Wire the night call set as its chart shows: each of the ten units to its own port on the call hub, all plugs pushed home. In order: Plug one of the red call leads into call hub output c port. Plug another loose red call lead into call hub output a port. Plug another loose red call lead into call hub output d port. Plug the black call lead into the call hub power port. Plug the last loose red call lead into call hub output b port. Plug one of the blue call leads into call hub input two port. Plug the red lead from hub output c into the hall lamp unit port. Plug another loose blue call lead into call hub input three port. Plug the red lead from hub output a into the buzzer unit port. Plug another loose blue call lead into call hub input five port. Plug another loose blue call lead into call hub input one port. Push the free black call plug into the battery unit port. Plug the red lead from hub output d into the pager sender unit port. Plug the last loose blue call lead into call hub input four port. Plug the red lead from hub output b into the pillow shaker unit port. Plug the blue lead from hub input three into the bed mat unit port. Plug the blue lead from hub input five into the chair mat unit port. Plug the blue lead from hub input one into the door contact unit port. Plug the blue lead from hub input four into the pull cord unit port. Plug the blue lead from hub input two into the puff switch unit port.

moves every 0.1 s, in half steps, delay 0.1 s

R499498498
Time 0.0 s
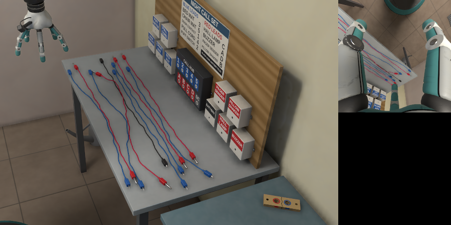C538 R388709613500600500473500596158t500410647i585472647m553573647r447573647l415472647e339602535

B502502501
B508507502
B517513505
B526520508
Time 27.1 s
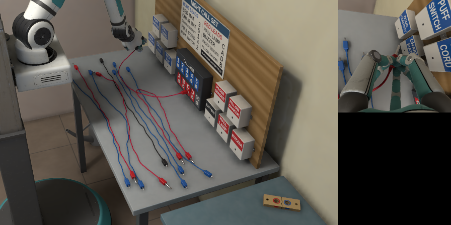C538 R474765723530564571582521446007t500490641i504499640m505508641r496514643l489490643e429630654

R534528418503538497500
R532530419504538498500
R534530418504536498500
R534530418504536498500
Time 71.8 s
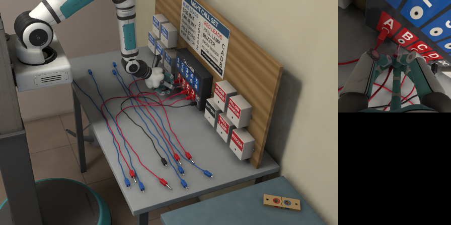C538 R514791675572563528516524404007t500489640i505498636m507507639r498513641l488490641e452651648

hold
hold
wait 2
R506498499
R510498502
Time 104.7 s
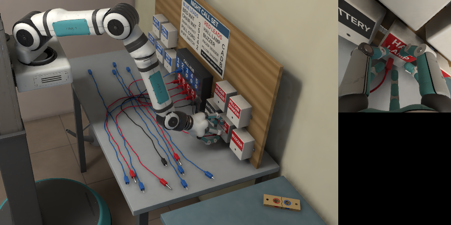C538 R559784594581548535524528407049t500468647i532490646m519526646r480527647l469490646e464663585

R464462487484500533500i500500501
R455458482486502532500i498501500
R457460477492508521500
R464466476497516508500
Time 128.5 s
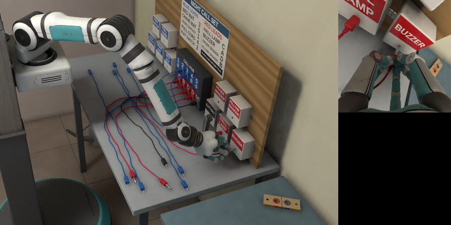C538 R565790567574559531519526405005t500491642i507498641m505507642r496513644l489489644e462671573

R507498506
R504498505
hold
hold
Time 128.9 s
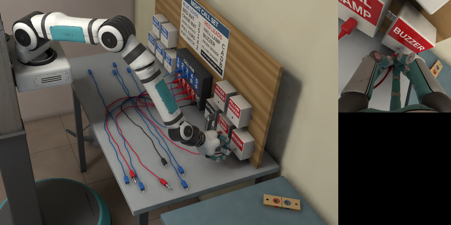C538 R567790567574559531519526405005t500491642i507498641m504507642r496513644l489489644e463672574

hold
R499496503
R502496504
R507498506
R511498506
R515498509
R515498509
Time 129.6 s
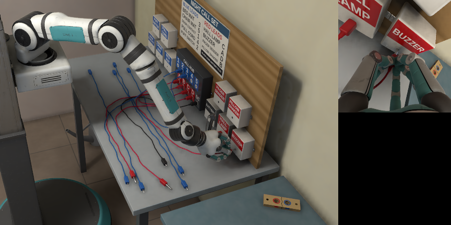C538 R568790568574559531519526405005t500491642i507498641m504507642r496513644l489490644e463673574

R513496510
R518496512
R521496513
R521498513
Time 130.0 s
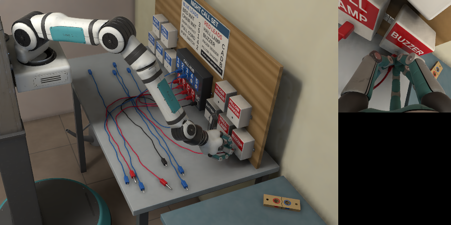C538 R570789569574559531519526405005t500491642i506498641m504508642r496513644l489489644e464674575

R518498512
R517498510
R516496511
hold
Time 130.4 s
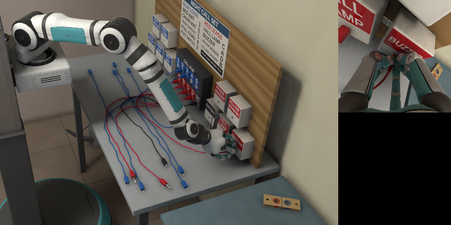C538 R572789569574560531519526405005t500491642i506498641m504508642r496513644l489489644e464675576

R509498507
R504498505
R502498506
hold
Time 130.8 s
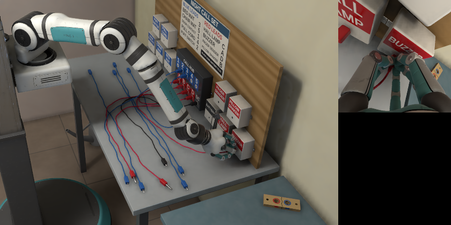C538 R572789569574560531519526405005t500491642i506498641m504508642r496513644l489489644e464675576

hold
R505496507t500510493i485505488m490485488r510483487l518511487
R504494505t500501500i499500500m500499500r500499500l501500500
R506492504t500499500i501500500m500501500r500501500l499500500
R506490504m501501500
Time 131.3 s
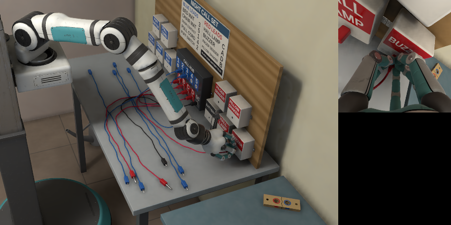C538 R573789570574559531519526405009t500489643i509498643m505509643r494516645l487489645e464675576

R502492504503498492500t500500499i499500499r501499499l500500499
R496492500506500484500t500495501i506498501m504504501r497501500l496501500
R492492497509500481500t500489502i512496502m508509502r493504500l492501501
R493488499509500481500t500484503i516494503m510512503r491507501l488500501
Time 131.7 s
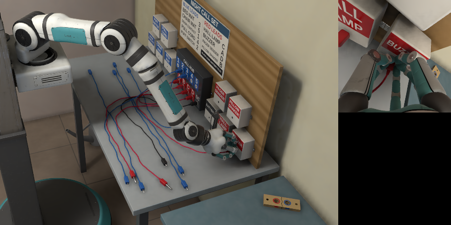C538 R573788570579551533522528406018t500484644i514496643m508513644r492518645l483489645e464676574

R493484499504500485500t500483503i517494503m510513502r489509501l486499501
R490482498501500493500m508510502l489500501
R482476495496500511500i508497502
R474472490490500526500i506498501
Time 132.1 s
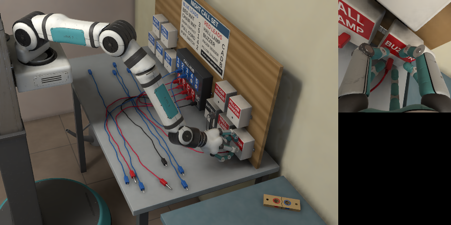C538 R571784569581548534522528407047t500468646i529491646m518525646r481526646l470489646e463673573

R463462485484500533500i503499500
R455458482486502532500i501500500
R457458481492510521500
R461468484498518510500
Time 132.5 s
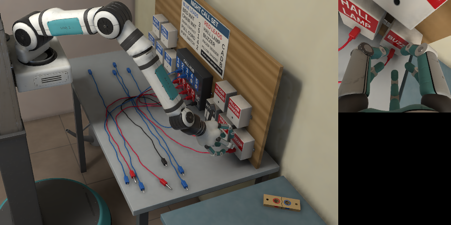C538 R563777565570567526514523404049t500467647i532490646m519526647r481527646l469489647e458657575

R463476490500528504500
R465482494499534503500
R462486497501536502500
R462488497502538504500
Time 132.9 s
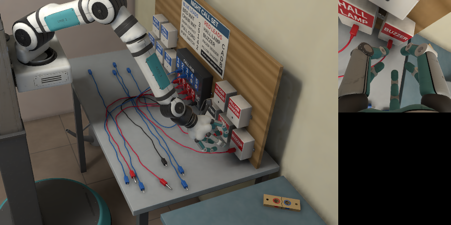C538 R555773563573568510491524403049t500467647i532490647m519526647r481527646l469489647e455647579

R462490497502538504500
R462492497502538504500
R462496499501536502500
R462496499499536503500
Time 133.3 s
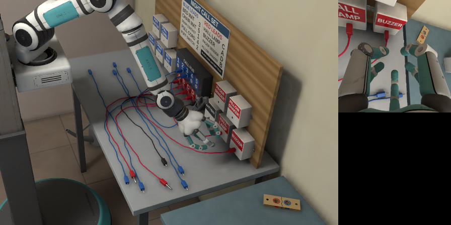C538 R547772561571570491464525410049t500467647i532490647m519526647r481527646l469489647e453641585

R462498499499536503500
R464498498501538502500
R462500499502538504500
R462500499502538504500
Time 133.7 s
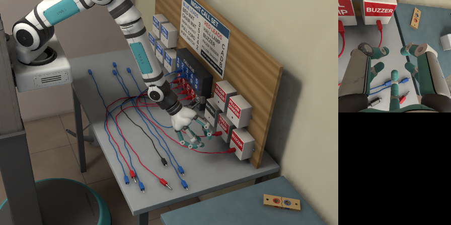C538 R539772561565571473441524423049t500467647i532490647m519526647r481527646l469489647e452638590

R462500497501538502500
R462502497501538502500
R460504498502538504500
R462504497502540504500
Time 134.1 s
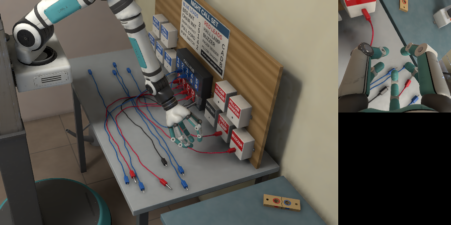C538 R531773560553573457422523442049t500467647i532490647m519526647r481527646l469489647e452636596

R463506496501540502500
R465510495499538503500
R471518493500538504500
R476522491502538504500
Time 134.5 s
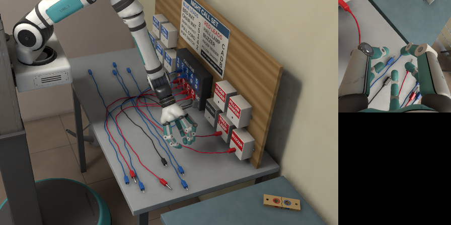C538 R524775559538574445408522466049t500467647i532490647m519526647r481527646l469489647e454638600

R484526489501534502500
R492526492501528502500
R498516494501518502500
hold
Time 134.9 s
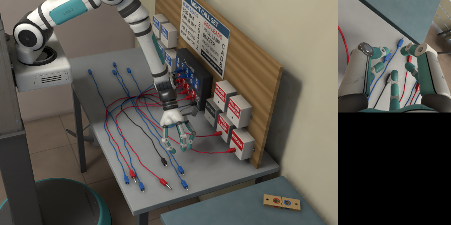C538 R522781557525575439403520486049t500467647i532490647m519526647r481527646l469489647e458644601

hold
hold
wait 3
R499500498
hold
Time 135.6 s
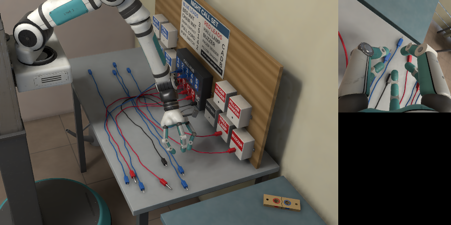C538 R522781557524575439403520486049t500467647i532490647m519526647r481527646l469489647e458644600

hold
hold
R501512491
R505530481
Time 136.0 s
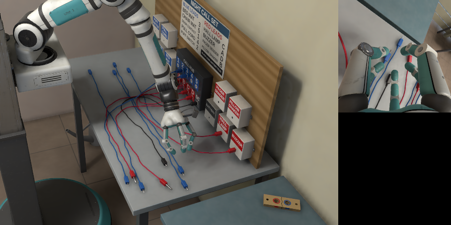C538 R522782556524575439403520486049t500467647i532490647m519526647r481527646l469489647e459645600

R509544475
R509550475
R504550483
R499546494
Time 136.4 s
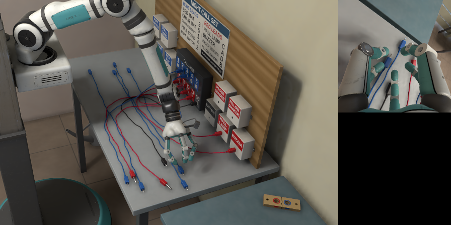C538 R524792551524575439403520487049t500467647i532490647m519526647r481527646l469489647e463654596

R498534501502500499500
R498522501t500502500i498500500m499498500r501499500l501501500
R499510503t500505500i495501500m497495500r503496500l505502500
R495506504t500508500i492502500m495493500r504494500l508503500
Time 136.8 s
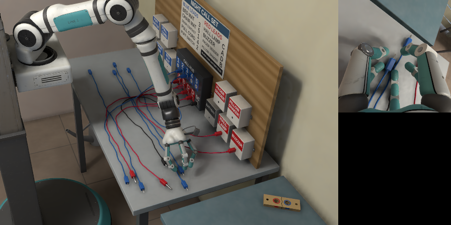C538 R524798551524576439403520487045t500469647i530490647m518525647r483525646l470490647e465659596

R495504504t500510500i490503500m493491500r504492501l510504500
R497504503t500511500i489504500m493490500r505491501l511504500
Rt500505500i490503500m496495500r504492501l505502500
Rt500505500i495502500m496495500r498501500l500500499
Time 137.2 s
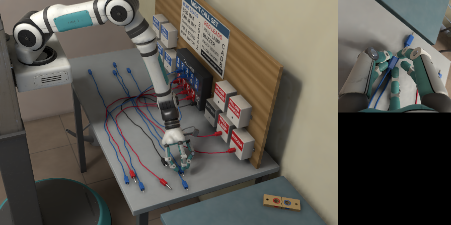C538 R524799552524576439403520487024t500481647i519494647m511515647r490518647l480492648e465659596

Rt500503499i496501498m497496498r501495498l505503498
Rt500510495i488504492m491488492r507487492l516507492
R498490501t500518489i477508483m485479482r515476483l528511483
R496480502t500519488i475508481m484478480r516474480l529512479
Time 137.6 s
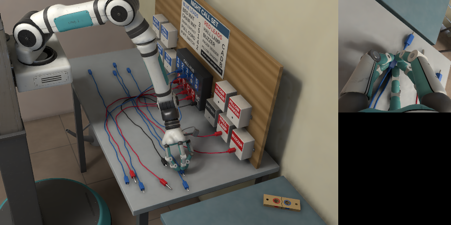C538 R524799552524576439403520487008t500489643i510497642m505508643r495515644l486491645e465659596

R497470503t500519486i473509478m483476476r516470474l532517472
R497462503t500519485i472509476m482475473r517470471l533519469
R496456506i473509476r516470471l531520470
R494456507
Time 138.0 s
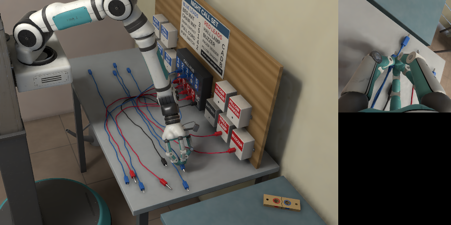C538 R523791553524576439403520487004t500492641i508498641m504507642r496513643l489489644e463653597

R495472504
hold
hold
hold
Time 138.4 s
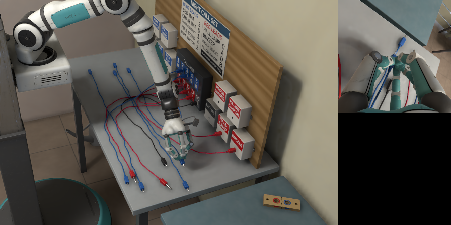C538 R523788553524576439403520487004t500492641i508498641m504507642r496513643l489489644e461650598

R501494502
R509476507499496498500l530520471
R520456515498490496500
R526442526498480496500
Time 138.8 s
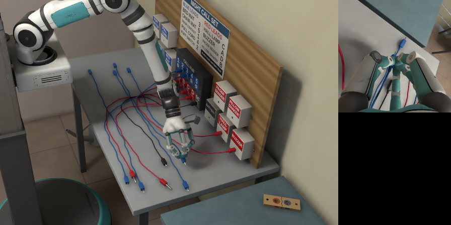C538 R526783555527575440404521483004t500492641i508498641m504507642r496513643l489489644e460647599

R528436534498472496500
R527436543498468494500
R524440551497466493500
R519446559497464493500
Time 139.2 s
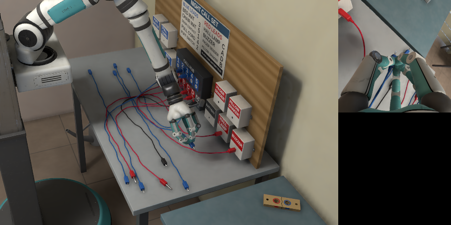C538 R532770564543573446411524462004t500492641i508498641m504507642r496513643l489489644e453637602

R512454569498464494500l530521471
R505464576498464494500
R495472580499464494500
R487480582499464494500
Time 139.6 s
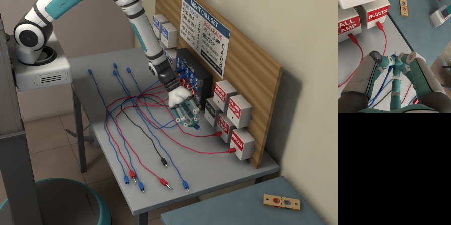C538 R534762580559570459426527439004t500492641i508498641m504507642r496513643l489489644e447630607

R483486581498464494500
R478492581497466493500
R476494580499466492500
R471498580499464494500
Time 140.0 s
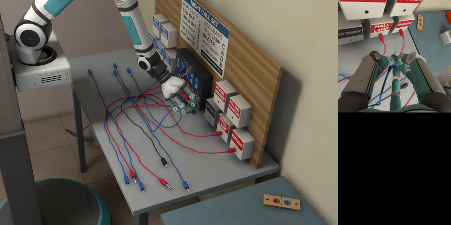C538 R531760599571566474445529421004t500492641i508498641m504507642r496513643l489489644e444626612

R469500579498464494500
R469500579498464494500
R469502579499464494500
R468504577499464494500
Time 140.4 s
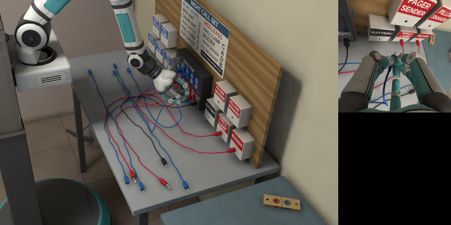C538 R525760617578562493469529409004t500492641i508498641m504507642r496513643l489489644e442625617

R471506578499462494500
R475508578498462494500
R481512578498464494500
R497522573499466494500
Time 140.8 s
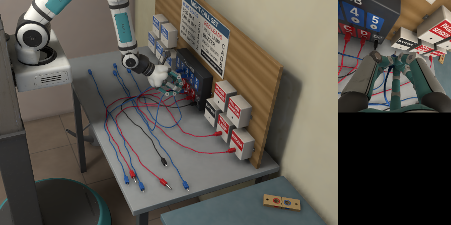C538 R519762635580559513496528404004t500492641i508498641m504507642r496513643l489489644e444627621

R513532566499466494500l529521471
R531532547498470494500
R540526533498478496500
R539516520501488497500
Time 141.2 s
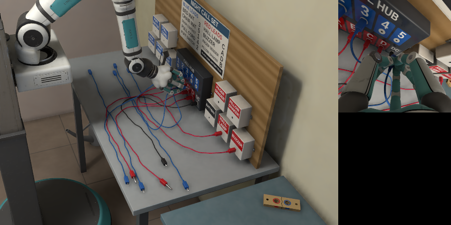C538 R525769647577556529517526405004t500492641i508498641m504507642r496513643l489489644e451635623

R532508513
R518500505500498500500
Rl529522471
hold
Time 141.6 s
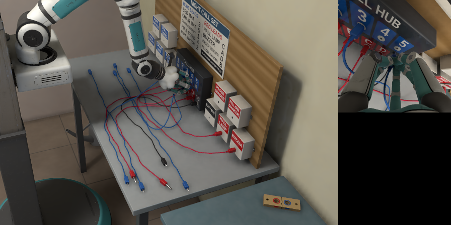C538 R530770649577556531520526405004t500492641i508498641m504507642r496513643l489489644e453637623

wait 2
Rr516470470
R502500499501500497500
R507500501503500497500
R509498501
